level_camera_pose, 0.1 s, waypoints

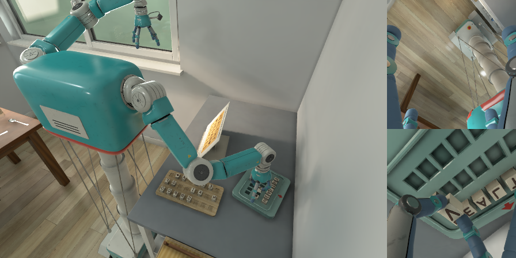R 305 818 543, 10 99 -9, 82 -13 -55, 20, tips 0 -16 123, 94 0 111, 0 17 123, -92 0 111. L -245 326 1072, 0 100 0, 92 0 -39, 126, tips 0 73 123, 73 0 123, 0 -73 123, -73 0 123. Base. Camera 894, 0 65 76, 100 0 0
R576705386510599491582487445020t500500500i500500500m500500500r500500500 L439581518500600500592500461126t500500500i500500500m500500500r500500500 B500500500

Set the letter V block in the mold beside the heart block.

R577709386510599491579487440016t500501500m500497499
